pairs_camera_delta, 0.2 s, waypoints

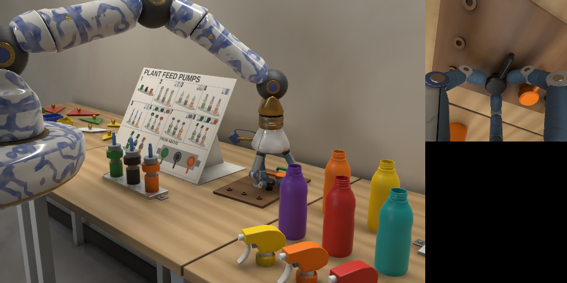R 142 108 1152, 1 96 28, 70 -20 68, 33, tips 0 -24 133, 22 13 133, -22 13 133. Base. Camera 435, -1 -96 -27

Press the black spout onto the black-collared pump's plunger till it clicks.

position x=+0 y=+0 z=+0 grip=-8 thumb thumb_x=+0 thumb_y=+2 thumb_z=+0 index index_x=-5 index_y=-3 index_z=+0 middle middle_x=+4 middle_y=-3 middle_z=+0 | base forward=+0 left=+0 turn_left=+0.0
